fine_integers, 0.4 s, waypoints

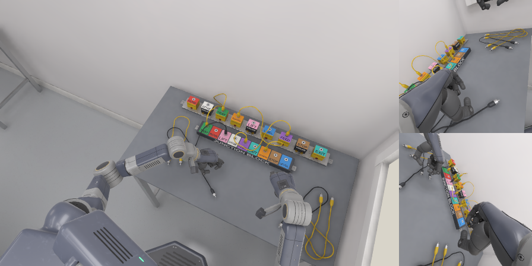R 523 -291 227, 23 -14 -96, 76 64 9, 11, tips 17 29 106, 18 65 108, 6 43 74, -10 40 66, -21 39 59. L 515 -23 113, -17 -22 -96, -76 65 -2, 11, tips 18 -28 107, 17 -65 108, 6 -43 74, -10 -41 66, -21 -39 60. Base. Camera 116 -199 1236, 42 24 -87, 45 -89 -3
52295,-29117,22706,12256,25911,-415,1058,1716,2877,10606,1770,6531,10777,640,4338,7413,-991,4047,6621,-2114,3881,5926,51549,-2318,11347,12045,-26234,1955,1097,1771,-2825,10678,1739,-6547,10793,578,-4297,7422,-1002,-4060,6551,-2101,-3855,5995,0,0,0

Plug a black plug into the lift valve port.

52299,-29113,22696,12254,25906,-419,1013,1711,2937,10621,1772,6509,10767,638,4350,7470,-994,4055,6637,-2084,3881,5925,48133,-2893,4194,11639,-23818,3156,1086,1769,-2833,10677,1724,-6489,10772,568,-4313,7433,-1009,-4048,6494,-2061,-3861,5994,1,-2,-2
